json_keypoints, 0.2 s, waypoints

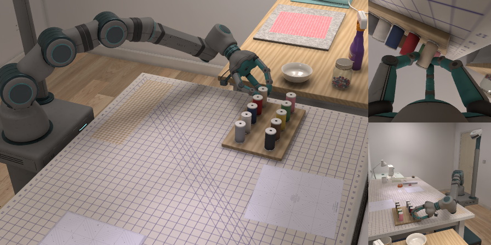R 724 448 68, 79 -46 -40, 50 86 -1, 24, tips 0 -38 181, 10 9 179, -11 8 179. Camera 1133 -1089 1018, -35 74 -57, 91 41 -3
{"arm": {"points": [629.4, 503.7, 115.9, 713.0, 429.0, 68.0, 735.1, 467.0, 67.3], "thumb": [0.0, -38.3, 180.5], "index": [10.1, 8.6, 179.0], "middle": [-10.9, 8.3, 179.2]}}

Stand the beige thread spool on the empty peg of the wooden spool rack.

{"arm": {"points": [629.1, 503.4, 115.4, 716.5, 435.1, 67.2, 731.1, 460.3, 66.8], "thumb": [0.0, -32.7, 175.2], "index": [11.9, 2.8, 175.9], "middle": [-12.6, 2.6, 176.0]}}
